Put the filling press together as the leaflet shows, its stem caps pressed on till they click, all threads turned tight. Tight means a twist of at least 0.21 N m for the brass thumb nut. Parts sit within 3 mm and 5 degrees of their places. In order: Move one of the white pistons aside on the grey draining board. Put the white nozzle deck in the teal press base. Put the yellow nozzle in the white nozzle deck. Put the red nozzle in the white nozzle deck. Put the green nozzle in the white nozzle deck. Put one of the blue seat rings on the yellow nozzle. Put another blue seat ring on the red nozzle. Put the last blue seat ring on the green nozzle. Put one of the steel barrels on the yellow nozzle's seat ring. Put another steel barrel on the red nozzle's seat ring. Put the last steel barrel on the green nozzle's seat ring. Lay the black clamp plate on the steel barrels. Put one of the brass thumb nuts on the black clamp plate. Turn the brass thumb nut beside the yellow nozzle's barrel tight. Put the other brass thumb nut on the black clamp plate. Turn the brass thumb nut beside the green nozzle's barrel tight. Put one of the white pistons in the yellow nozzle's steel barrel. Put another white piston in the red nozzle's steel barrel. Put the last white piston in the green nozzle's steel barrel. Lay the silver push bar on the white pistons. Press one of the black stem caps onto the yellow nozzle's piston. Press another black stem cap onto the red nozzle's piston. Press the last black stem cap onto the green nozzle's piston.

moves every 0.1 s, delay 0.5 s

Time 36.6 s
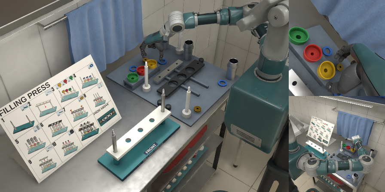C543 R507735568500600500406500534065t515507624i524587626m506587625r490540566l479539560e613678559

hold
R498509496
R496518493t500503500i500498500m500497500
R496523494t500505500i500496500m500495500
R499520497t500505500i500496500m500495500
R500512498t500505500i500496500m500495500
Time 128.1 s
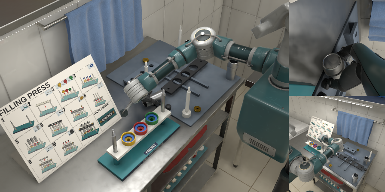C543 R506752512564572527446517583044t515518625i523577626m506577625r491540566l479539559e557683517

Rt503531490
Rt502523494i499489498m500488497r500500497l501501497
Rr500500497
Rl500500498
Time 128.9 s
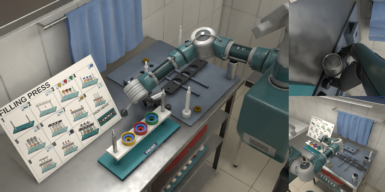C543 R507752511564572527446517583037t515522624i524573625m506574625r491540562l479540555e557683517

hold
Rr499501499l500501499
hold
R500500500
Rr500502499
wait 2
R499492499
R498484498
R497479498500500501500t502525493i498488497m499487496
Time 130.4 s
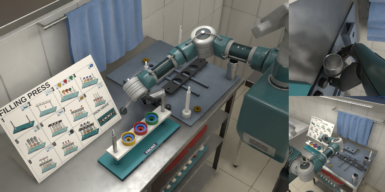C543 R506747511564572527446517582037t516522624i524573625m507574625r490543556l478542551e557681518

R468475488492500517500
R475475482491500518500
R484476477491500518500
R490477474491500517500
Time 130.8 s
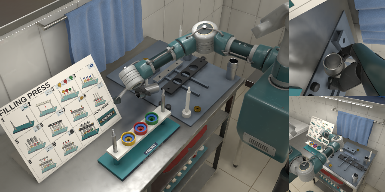C543 R495738512555581521445516582036t516522624i523573625m506574625r490543556l478542551e556675517

R495479472491500517500
R497480471491500517500
R500481471490500517500
R501483471490500516500e510501511
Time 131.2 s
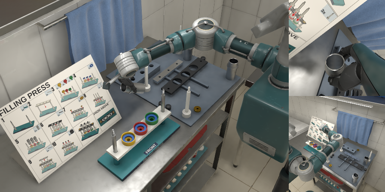C543 R483729505533594509442513580036t516522624i523573625m505574625r490543556l478542551e557672518

R502484470490499516500e511501511
R503485469490499516500
R504487468490499516500
R504488468490499517500
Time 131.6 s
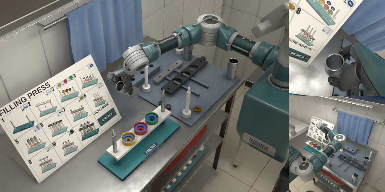C543 R481721494512599497439509579036t516522624i523573625m505574625r490543556l478542551e560671521

R504492465489499517500
R505495463489499516500t501532489
R505498460489498516500
R505501458490498516500e498520497
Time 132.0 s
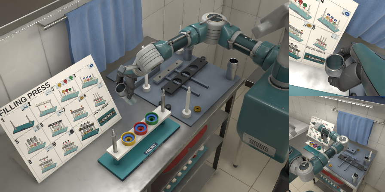C543 R481714480485597481437506577036t516522624i523573625m505574625r490543556l478542551e565673527

R506505455490498515500e495523493
R506508454490498514500e493528489
R505512463492498511500e494525489
R503514475495499507500
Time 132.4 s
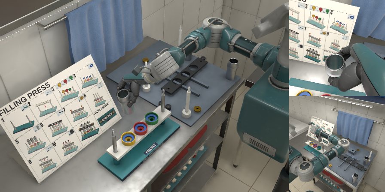C543 R483712464464586465434503575036t514522624i523572625m505574625r490543556l478542551e567680528

R502509488497499504500
hold
hold
hold
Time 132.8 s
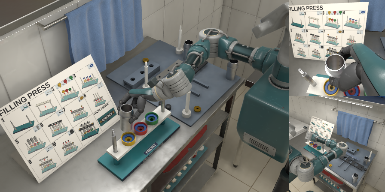C543 R484713448450573453432501574036t514522624i523572625m505574625r490543556l478542551e565688525

Rt505532489m500483494
hold
R500499498502500498500
R500499497503500495500
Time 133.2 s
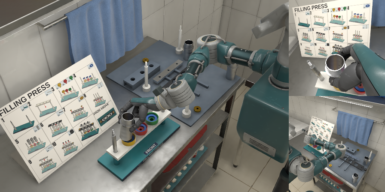C543 R485717444447569450432500573036t513522624i523572625m505574625r490543556l478542551e564694523

R500499496504500492500
R500499497505501491500
R500499497504500493500
R500501498
R500503500
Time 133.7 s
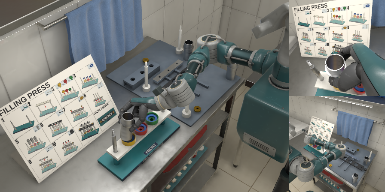C543 R485717443448571451432500573036t514522624i523572625m505574625r490543556l478542551e563692522

R501504500
R501503499
R501503499
hold
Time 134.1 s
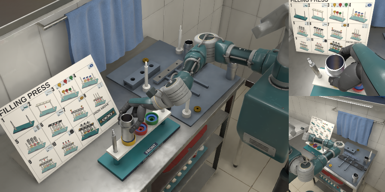C543 R485717443456578455432503573036t515522624i523572625m505574625r490543556l478542551e560689519

hold
hold
hold
R501500499t502525493i499488497m500487496
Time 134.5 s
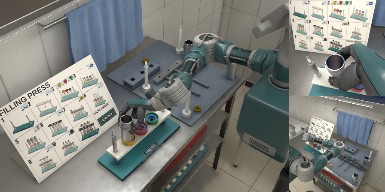C543 R485719443456578455432504573036t515522624i523572625m505574625r490543556l478542551e560691519

Rt501509498i500496499m500496499
Rt500499500i500501500m500501500
Rt500499500i500501500m500501500
Rt500499500i500502500m500502500
Rt500499500i500502500m500502500
Rt500494500i500506500m500505500r500499501l500499501
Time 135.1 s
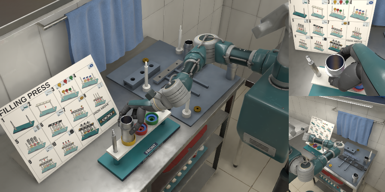C543 R485719443456578455432503573036t515522624i523572625m505574625r490543556l478542551e560691519

R500500499t500488500i500511500m500510500r500500503l500499504
Rt500490500i500508500m501508500r500499504l500499503
Rm501503500r500497504l501499506
Rr500497504
Rr500498504
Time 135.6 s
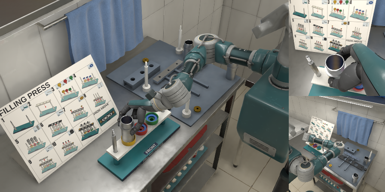C543 R485719443456578455432503573043t515519624i524576625m505577625r490543556l478542551e560691519

Rr500500502l500500502
Rt500501500r500500502
R501499499
R505491503r500500502e502493503
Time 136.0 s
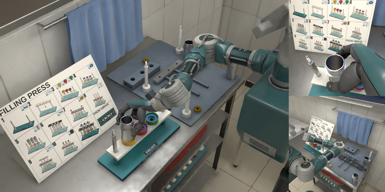C543 R485720443456578455432503573061t515508624i524585625m506585625r490540561l479540557e560691519

R509483507r500501501e505487508
R512477511r500501501
R513475512
R510477511
R507482511t500502500i500498500m500498500
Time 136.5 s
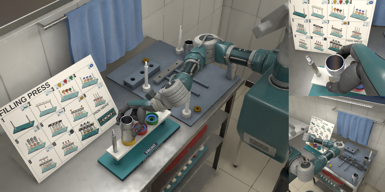C543 R485719443456578455432504573061t515509624i524585625m506585625r490539565l478540559e561690520

R509486521500500499500t501505500i500497500
R514488535501499498500t500502500i500499500e529492525
R520490546502498497500e541490532
R522491550503497497500t500499500e547492532
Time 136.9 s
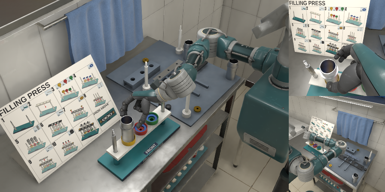C543 R490710448456578456432503573061t515509624i524585625m506585625r490540566l478540559e564684525

R523491551504496496500e549492528
R522492550505495495500e550493525
R522492550506494495500e551492521
R522492550506494495500e550491517
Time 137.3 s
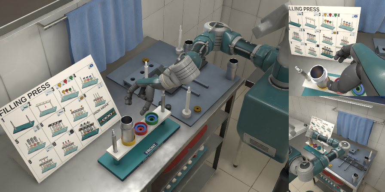C543 R494704459458579456431504572056t515512624i524583625m506583625r490540566l478540559e575681535

R522492550506494495500
R522494550507494495500
R523495550507494495500
R523497550508493494500
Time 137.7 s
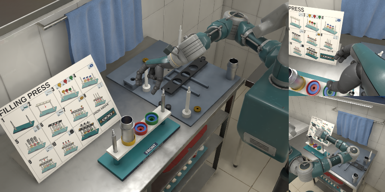C543 R502701479464584458428503569057t515511624i524583625m506583625r490540566l478540559e591679543

R523500550508493494500
R523502550508493495500
R523505549508493495500
R523508549508493495500
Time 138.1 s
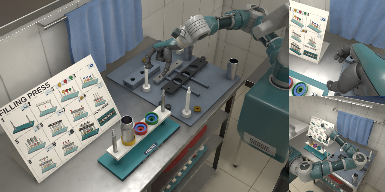C543 R513698504474590465421502562057t515511624i524583625m506583625r490540566l478540559e615675550

R523511548509494495500e527500498
R524513548509494496500e526499497
R523514547508494496500
R523516547508494496500
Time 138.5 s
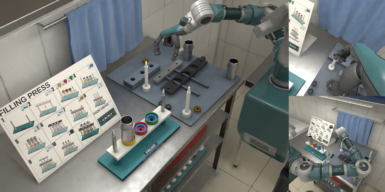C543 R523699526485595473416502554057t515511624i524583625m506583625r490540566l478540559e629676550

R522518547508494497500
R523519546507495497500
R523521546506496498500
R522522545506496498500
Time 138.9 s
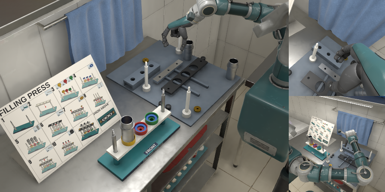C543 R531703545492598483412501547057t515511624i524583625m506583625r490540566l478540559e637676549

R521522544506496498500
R519521541504497499500e503504499
R516518532e503501499
R512513523501500500500
